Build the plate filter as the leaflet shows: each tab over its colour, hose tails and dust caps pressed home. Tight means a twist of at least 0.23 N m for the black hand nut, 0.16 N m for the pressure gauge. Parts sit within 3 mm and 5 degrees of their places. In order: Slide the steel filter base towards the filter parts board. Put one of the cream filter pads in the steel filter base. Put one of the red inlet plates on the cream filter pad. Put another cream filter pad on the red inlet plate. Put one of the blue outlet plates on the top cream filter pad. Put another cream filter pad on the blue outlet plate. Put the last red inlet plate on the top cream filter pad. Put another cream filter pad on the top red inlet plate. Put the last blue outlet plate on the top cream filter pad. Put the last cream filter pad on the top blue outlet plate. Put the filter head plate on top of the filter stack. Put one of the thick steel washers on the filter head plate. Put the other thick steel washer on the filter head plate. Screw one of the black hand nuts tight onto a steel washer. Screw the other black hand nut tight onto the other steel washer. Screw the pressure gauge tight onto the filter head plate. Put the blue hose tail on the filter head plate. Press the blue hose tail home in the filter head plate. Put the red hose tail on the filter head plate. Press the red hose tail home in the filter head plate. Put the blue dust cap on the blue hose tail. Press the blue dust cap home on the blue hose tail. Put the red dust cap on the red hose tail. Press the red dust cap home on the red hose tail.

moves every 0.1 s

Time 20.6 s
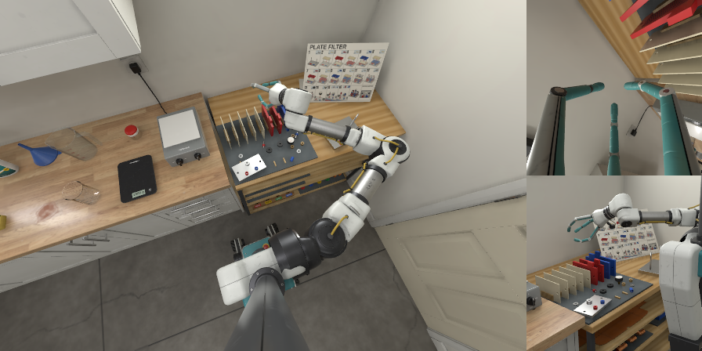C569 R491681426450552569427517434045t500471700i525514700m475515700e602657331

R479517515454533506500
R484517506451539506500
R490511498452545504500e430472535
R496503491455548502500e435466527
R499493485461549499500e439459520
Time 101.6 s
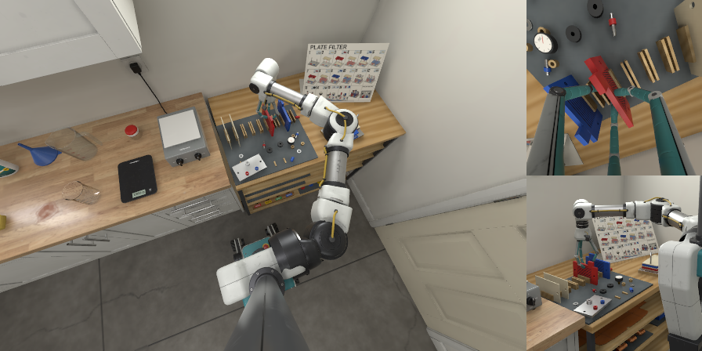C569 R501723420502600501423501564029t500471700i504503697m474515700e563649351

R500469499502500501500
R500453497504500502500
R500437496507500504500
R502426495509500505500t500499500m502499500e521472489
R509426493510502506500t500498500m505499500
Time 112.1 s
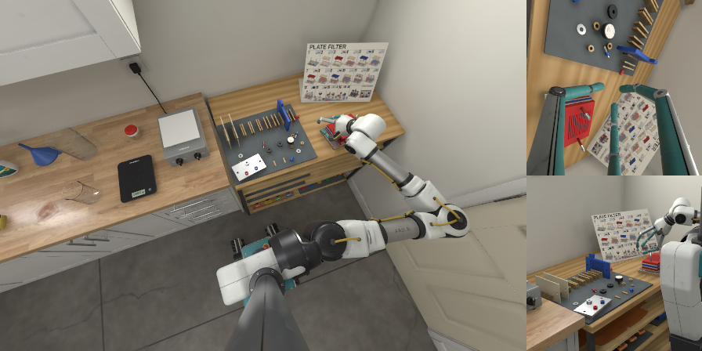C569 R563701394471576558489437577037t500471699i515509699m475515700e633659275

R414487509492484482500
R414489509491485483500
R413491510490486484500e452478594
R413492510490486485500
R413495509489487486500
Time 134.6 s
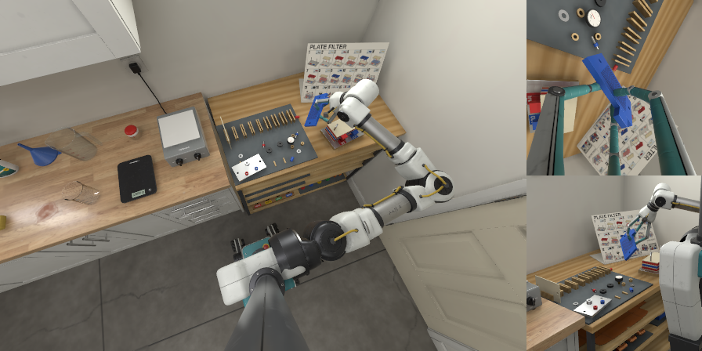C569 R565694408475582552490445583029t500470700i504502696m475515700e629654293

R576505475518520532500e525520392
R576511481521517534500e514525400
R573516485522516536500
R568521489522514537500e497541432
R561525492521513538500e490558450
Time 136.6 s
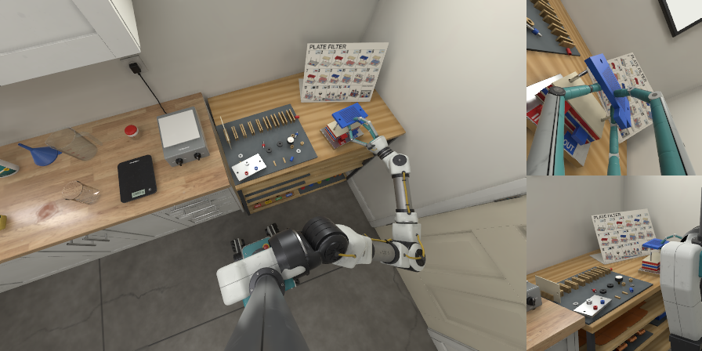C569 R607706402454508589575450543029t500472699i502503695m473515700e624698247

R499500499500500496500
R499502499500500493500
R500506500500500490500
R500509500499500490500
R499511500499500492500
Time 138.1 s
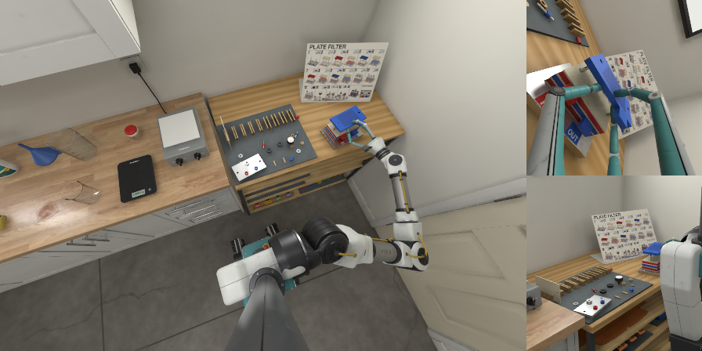C569 R608712403456514588569442544029t500472699i503503695m473515700e625695247

R499488499
R499486499
R499486499
R499487499
R499488499
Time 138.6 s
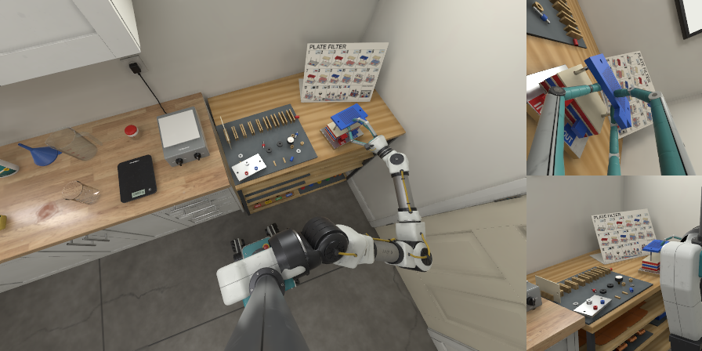C569 R608708403455515588569442544029t500472699i503503695m473515700e626693247

R499489499
R499490499
R499491498
R499493498
hold
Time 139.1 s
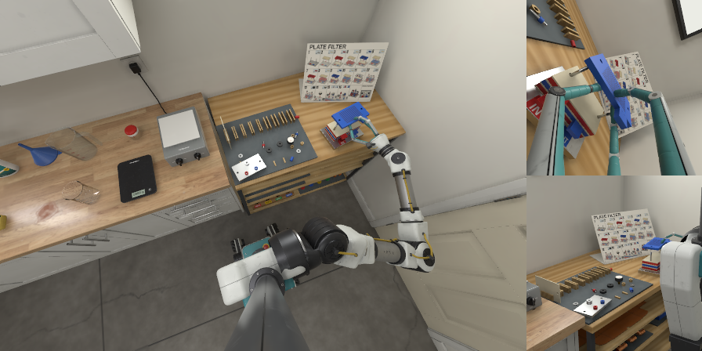C569 R608705403456514588569442544029t500472699i503503695m473515700e627691247

hold
hold
hold
hold
hold
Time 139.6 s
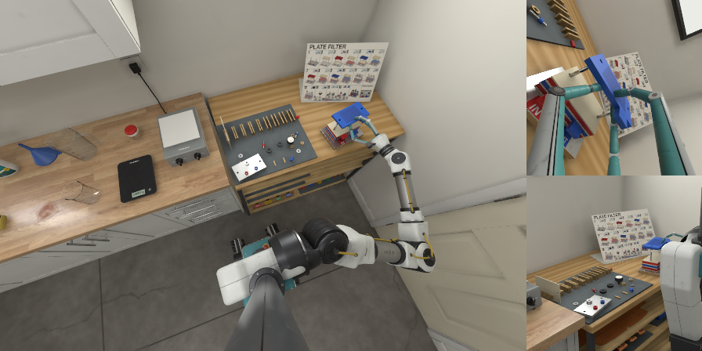C569 R608705403456514588569442544029t500472699i503503695m473515700e627691247

hold
R499500499500500501500
R499503499500500502500
R499509499500501504500
R499513498500501505500
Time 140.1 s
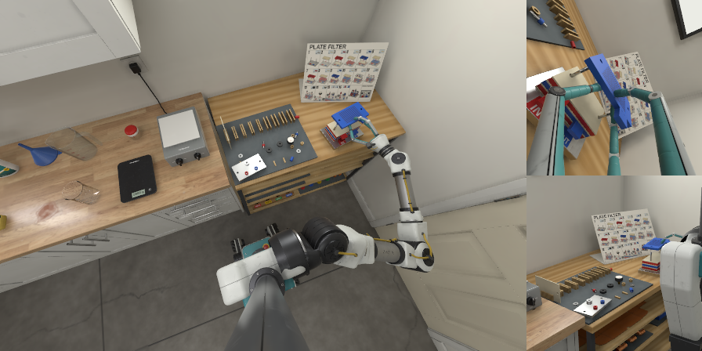C569 R608706403455514588570443544029t500472699i503503695m473515700e627692247

R499514498500501505500
R499513498
R499511499500500502500
R499509499
R499507499
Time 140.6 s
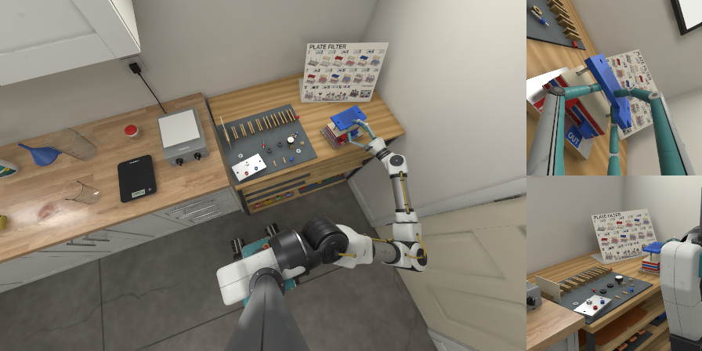C569 R608712403455512589572447544029t500472699i503503695m473515700e625697247

R499504499
R499501499
hold
hold
hold
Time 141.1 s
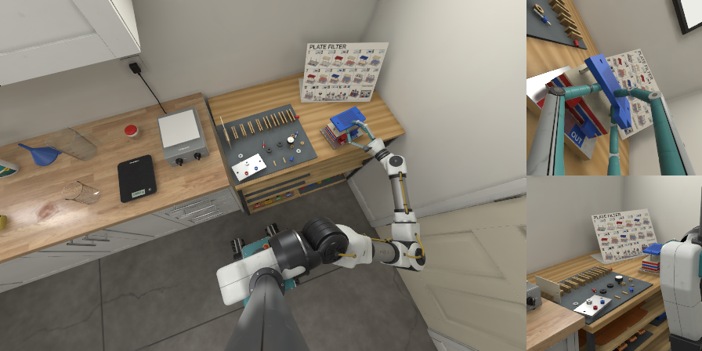C569 R608713403455512589572447544029t500472699i503503695m473515700e624698247

R499502499498500499500
R499505499496500498500
R498510500493500497500
R498513501492500496500
R498513501493500496500
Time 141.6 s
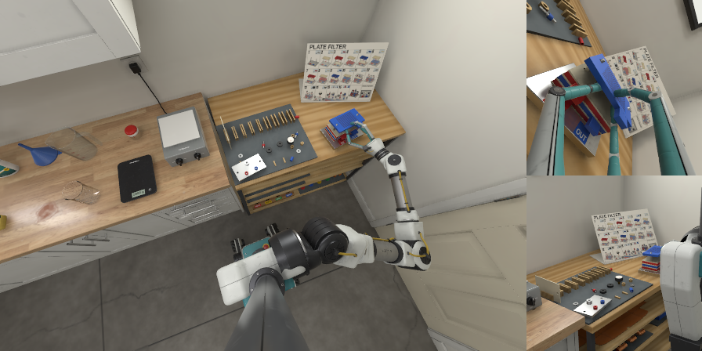C569 R608716403455517588571447546030t500472699i503503695m473515700e626693248

R498510500494500497500
hold
R499501499
hold
hold
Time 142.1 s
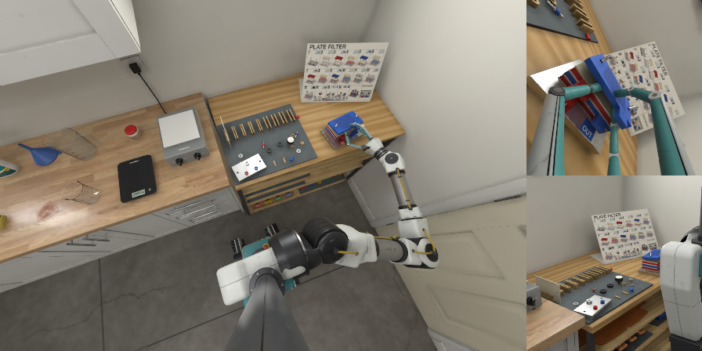C569 R607720403456524587570448550030t500472699i503503695m473515700e628689249

hold
hold
Rt500499501i515509502m503499500
Rm505498499
Rt500498502i515509501m506498499
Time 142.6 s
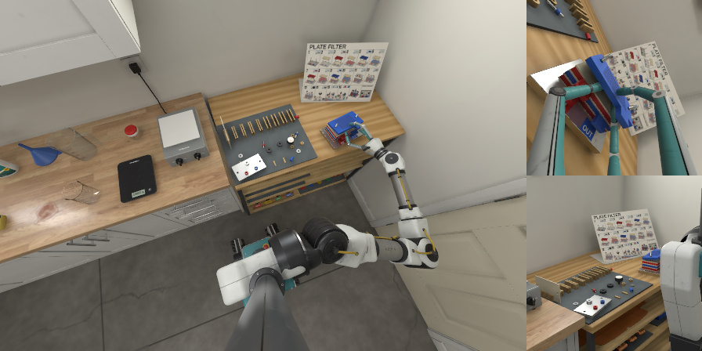C569 R608720403456524587570448550037t500471700i512509696m474514700e628689249

Ri508505501m507498499
R498498499t500500499i500500501
Ri496498500m507499498
Rt500501499i496497500m507500498
Rm506501498
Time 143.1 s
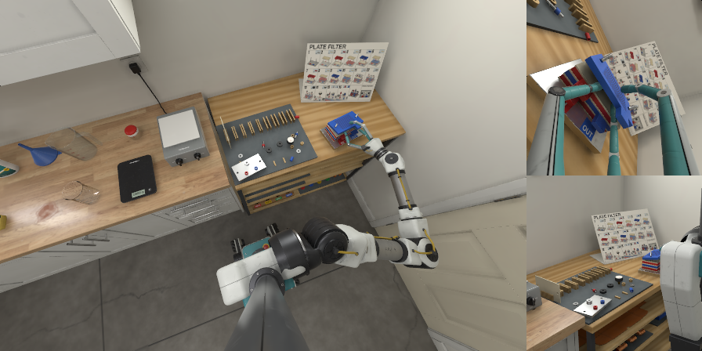C569 R607720403456524587570448550038t500470700i516511697m476513699e628689249

Ri499499500m506502499
Rm505503499
Rm505503500
Rm504503500
hold
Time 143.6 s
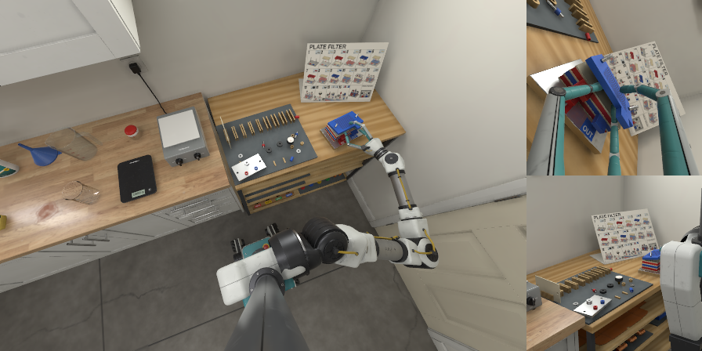C569 R607720403456524587570449550038t500471700i515510697m475515699e628689249

Rm504502500
Rm505501500
R501497495
R503497490
R508496481500500499500m505500499
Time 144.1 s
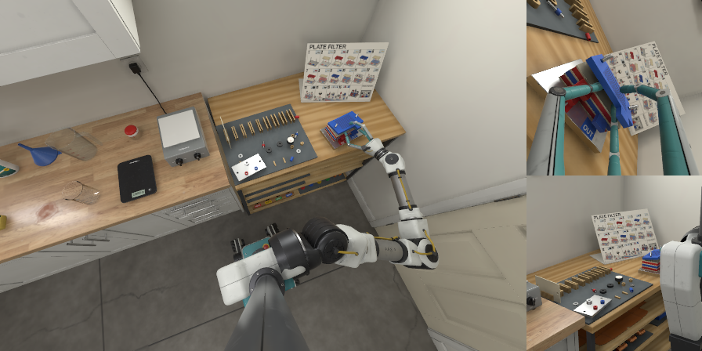C569 R608720402456524587570449550038t500471700i515510697m475515700e628689248

R512494473500500498500
R512490470497500494500m504500498
R506484472493498489500m503500498e506473481
R497475480488496481500m500502499e514448493
R486468488483493474500m497504500e518430506
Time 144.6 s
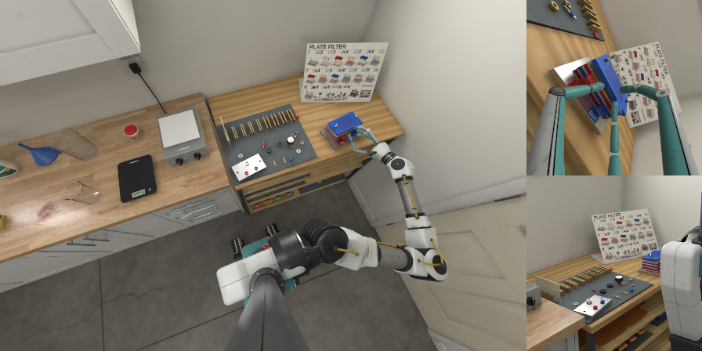C569 R611717393458533584564445554036t500471700i515510697m479514698e629682240

R472466496481491470500i500499501m496501501e519425523
R460467502480490469500
R447472507482489471500i500499502m499499501
R437475511484488474500e506467556
R427479514486488477500e502481567
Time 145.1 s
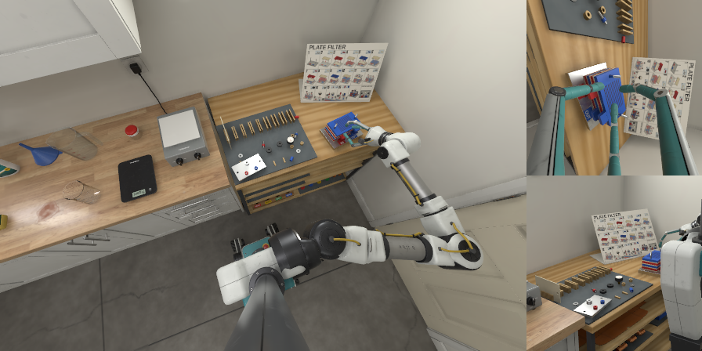C569 R600709392466564568536442573038t500471700i515510699m475515699e635658252

R420482515487488480500
R416485516488487481500
R414486516488487482500
R413486516488486483500
R413486516488485484500
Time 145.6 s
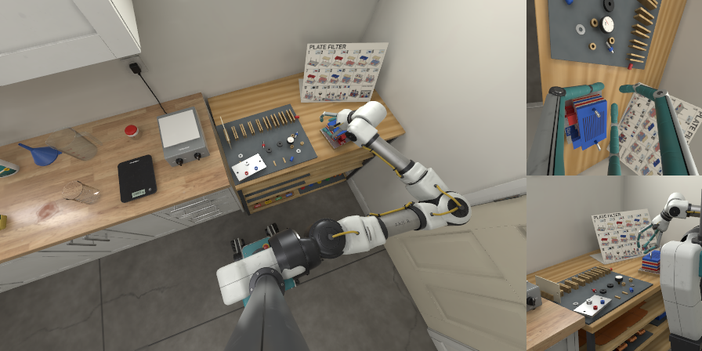C569 R567703397477584549504451587038t500471700i515509700m475515699e631654284

R413486516488485485500
R413487514488485485500
R413488513489484486500e441493590
R413489511489484487500
R413491508490484488500
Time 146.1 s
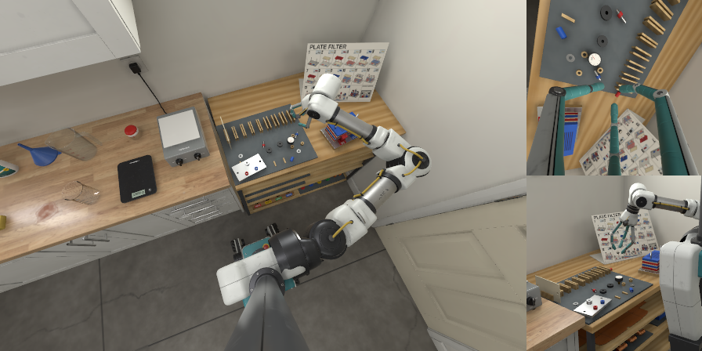C569 R535700401486594530477467592038t500471700i515509700m475515699e612652320

R413493505492483490500
R413496501493483491500e429486554
R413499498494483492500e429486546
R413500497495483493500e428488540
R413501496495483494500e425491535
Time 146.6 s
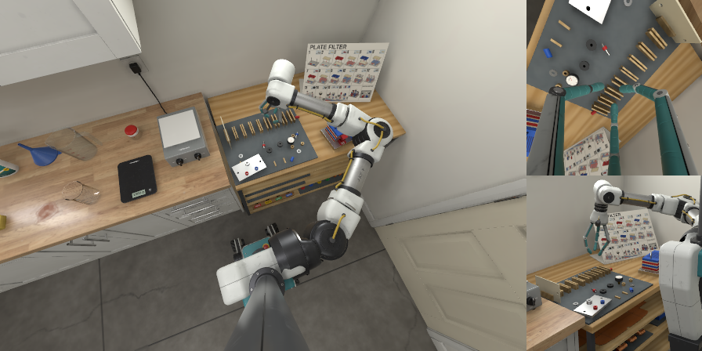C569 R502699402493598518454481587038t500471700i515509700m475515699e584646343

R413502496495483494500e422493530
R413500496495482495500e418492525
R413502495495483495500
R413504496495483496500
R416508496494484496500
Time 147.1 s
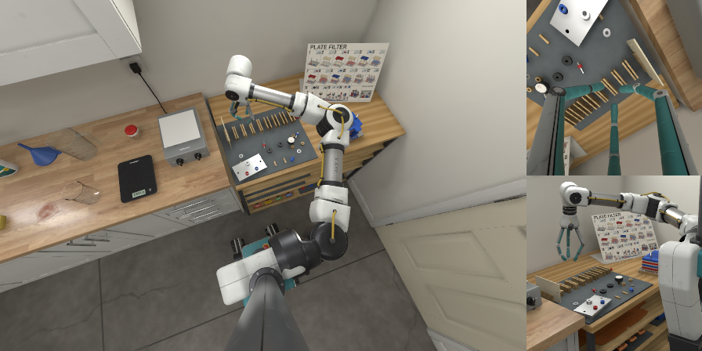C569 R470700401497600509434492575038t500471700i515509700m475515699e552644352

R421512496494485496500
R435512496494488496500
R452511496496491497500
R472507497
hold
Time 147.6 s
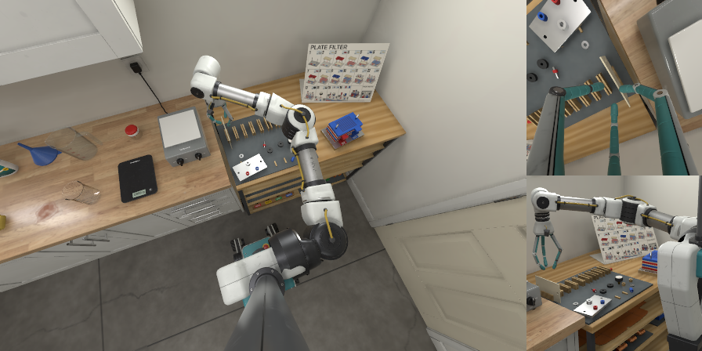C569 R447705399502600501423501564038t500471700i515509700m475515699e525645352

R496500499500499500500
hold
hold
R499499498
hold
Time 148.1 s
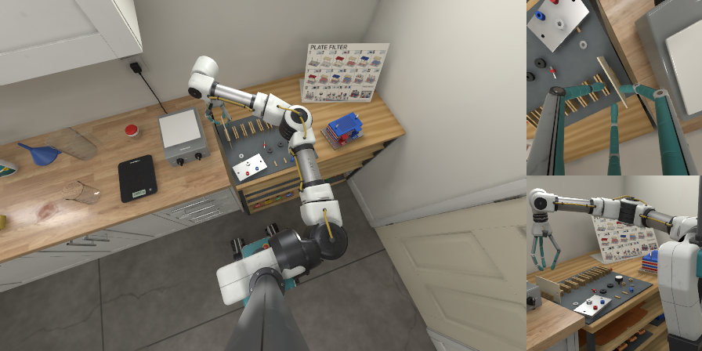C569 R446705399502600500422501563038t500471700i515509700m475515699e523645352

hold
hold
hold
R500499499
R500500499
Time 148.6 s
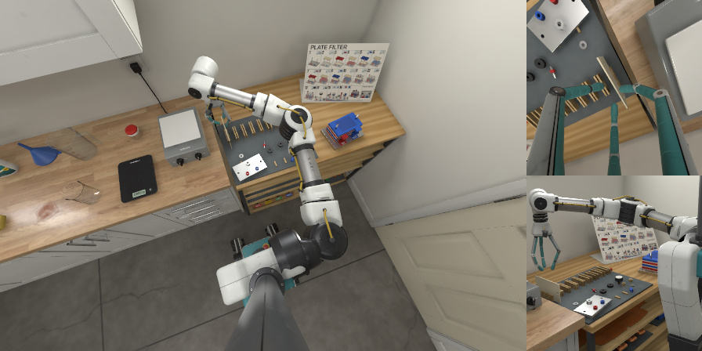C569 R446705399502600501422501563038t500471700i515509700m475515699e523645352

hold
hold
hold
R500506499
R500515499500501500500e500507501
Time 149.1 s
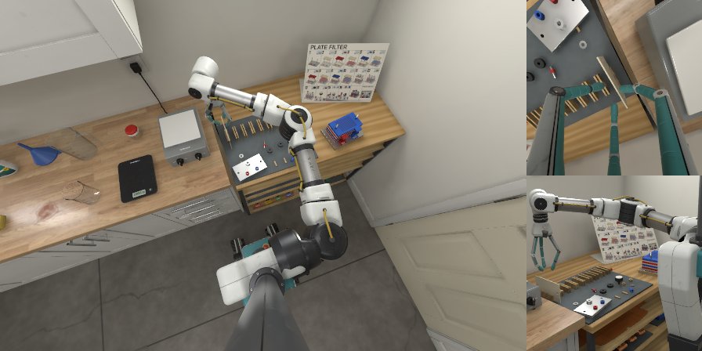C569 R446706400502600501422501563038t500471700i515509700m475515699e523646352

R500529499e500513502
R500539500500502500500e501518502
R499540499
R498536499
R497524498
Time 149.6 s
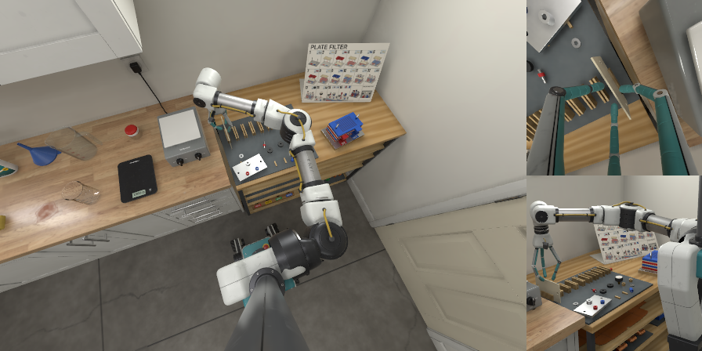C569 R446719400502600500424501565038t500471700i515509700m475515699e524651352

R496514497
hold
hold
hold
R499499498
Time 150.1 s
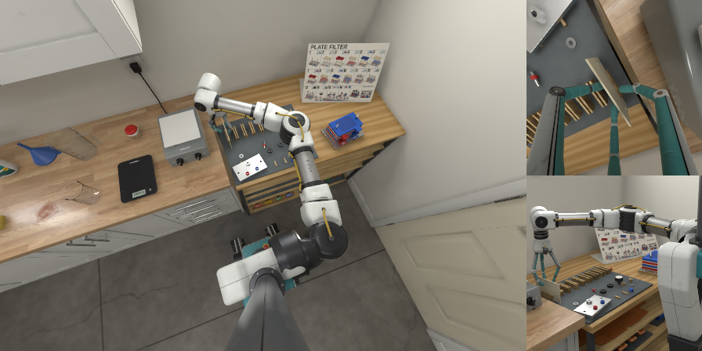C569 R445723399501600500424501565038t500471700i515509700m475515699e524653352

hold
hold
Ri477486490
hold
Ri480488490
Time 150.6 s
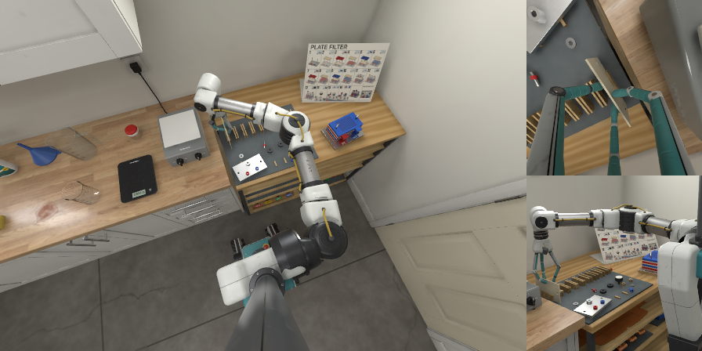C569 R445723399501600500424501565027t500471700i499499693m474514699e524653352

Ri484491489m501500500
Rt500502499i480489487m502500500
Rt500503499m504501500
Rt500505499m505502500
Rt500507499m506503500
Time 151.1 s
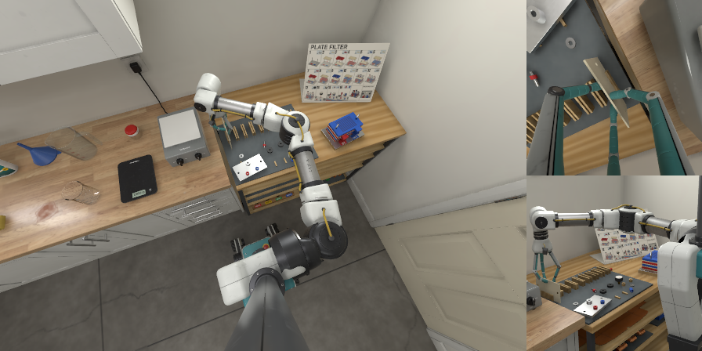C569 R445723399502600500423501564030t500469699i497498691m474514700e524653352

Rt500508499m507504499
hold
hold
R500493499
R500485499501500500500
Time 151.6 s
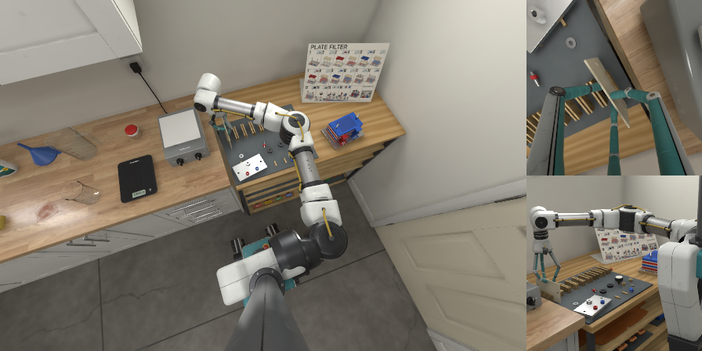C569 R445723399502600500423501564029t500471700i497499692m474515700e524653352

R501470498504500502500
R504456496507501504500
R514448494511503506500e540477503
R528448492512505507500
R547457490511509507500t500498500m503499499
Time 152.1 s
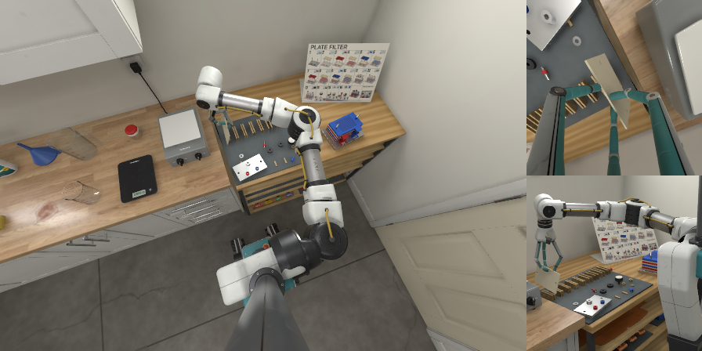C569 R448708399497599510425491565030t500472700i495499691m473515700e534647353

R563468489508511507500m505499499
R574477488506514506500t500498500m508500499
R580483488504515506500t500501500m512504499e588501485
R583486487503516505500t500503499m515507498e586501479
R584487487502516505500t500506499m517510498e584501473
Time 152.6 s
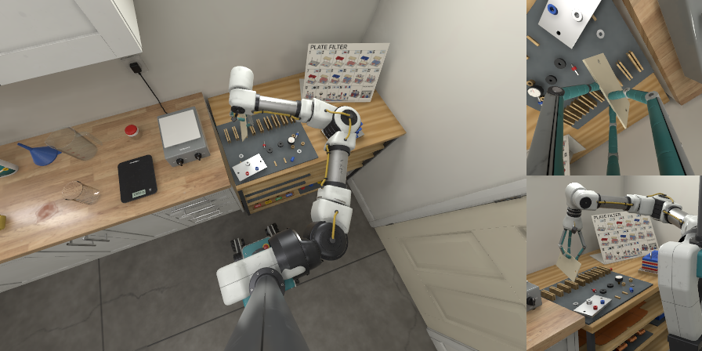C569 R475698396491597521439478576032t500468700i495496690m474512700e566645350

R584487486502516505500
R584487486502515505500
R585488486502515506500t500502500m499499499
R585488487502515506500t500502500m498498499
R585489489503516507500t500503500
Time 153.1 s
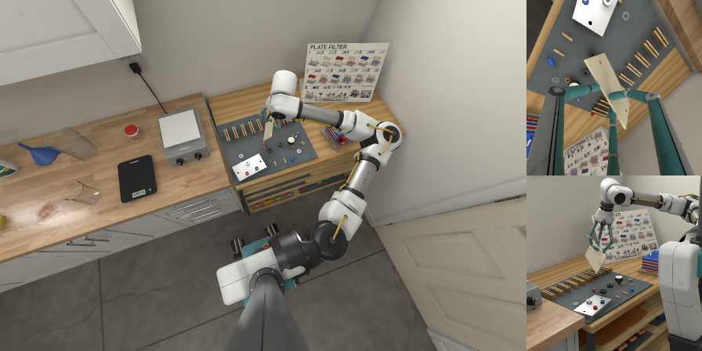C569 R504694393488596526456472585032t500470700i495497690m472513700e596647335

R585491491504516508500t500505500m506503499
R585495494507516510500t500506499m512507499
R586498497509515511500t500507498m517510498
R586502500511515513500
R586504504513515515500
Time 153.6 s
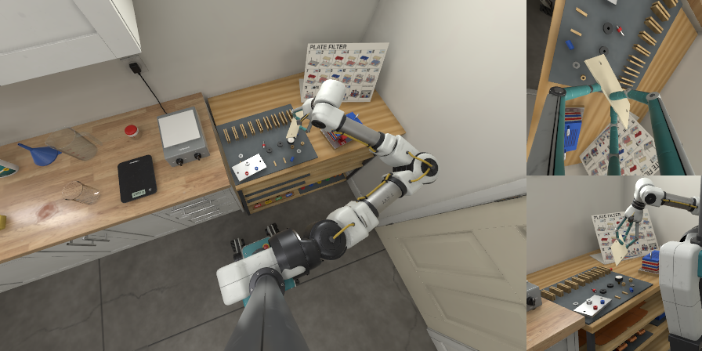C569 R539692392481591538481459589030t500472699i495499690m473515699e621652309

R586507506515514517500t500499500m502499500e544511401
R586508507516514518500m503498500e535512402
R586509508517513519500t500499500m505498500e525512406
R586509509517513521500t500502500m511502499e516512415
R583512508516513523500t500504500m515506499e509514426
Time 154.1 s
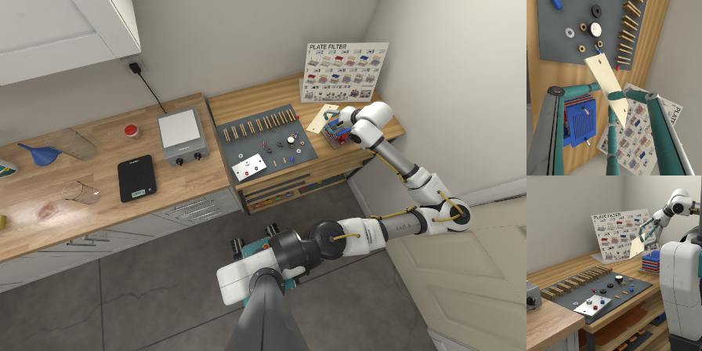C569 R568694396471577557506442581034t500469700i494496690m471511700e634656273

R579514508516514525500t500507499m517509497e504518437
R571518506516515529500
R564520505516515533500
R556524504515515536500
R549524504513514537500e490558477
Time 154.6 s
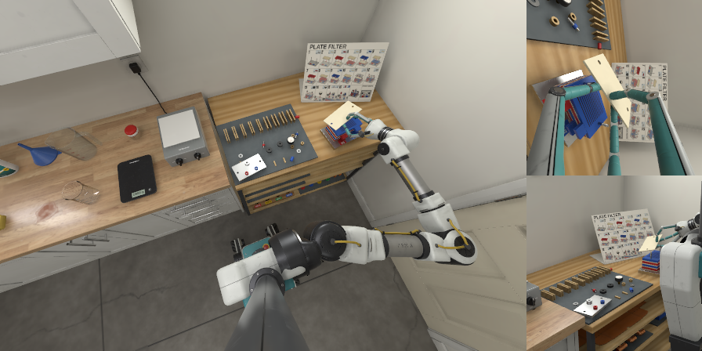C569 R598700401458546578547438562030t500470700i496498690m475515700e635664252

R537521503511511532500e488561488
R524516502508507525500
R511509501505503515500
hold
hold
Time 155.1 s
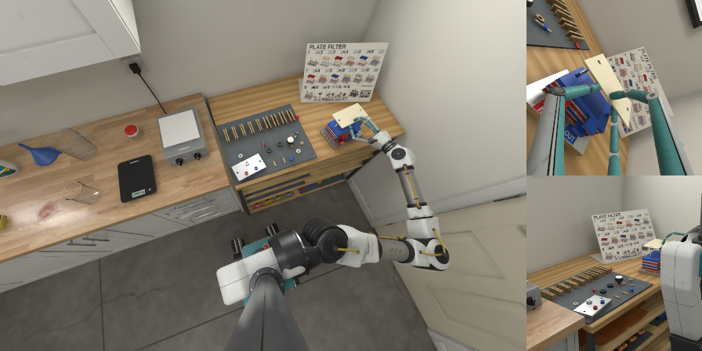C569 R608705403455523586571451550030t500470700i496498690m475515700e630682248

hold
hold
hold
hold
hold
